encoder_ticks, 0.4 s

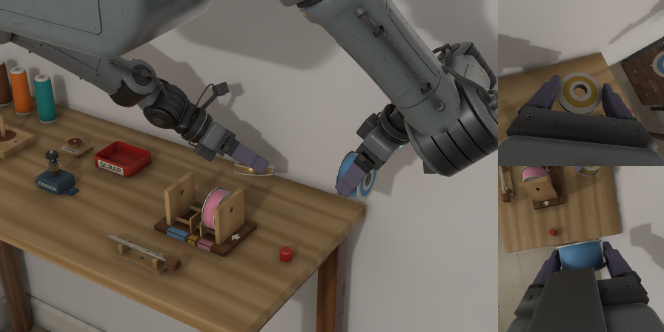R joints 21 34 -33 81 -73 -21 9, 431 -172 152, 0 50 -87, 100 1 0, 81. L joints 24 31 -68 69 -12 4 -121, 482 77 76, 44 -67 -60, -59 -72 36, 79. Torso joints 678. Base. Camera -690 -705 909, 71 48 -51, 55 -83 -2
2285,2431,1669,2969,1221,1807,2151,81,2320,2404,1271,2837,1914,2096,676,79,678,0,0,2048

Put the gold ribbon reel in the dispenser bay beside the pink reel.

2285,2431,1669,2970,1221,1807,2151,75,2267,2419,1401,2966,1797,1879,1013,74,678,0,0,2048
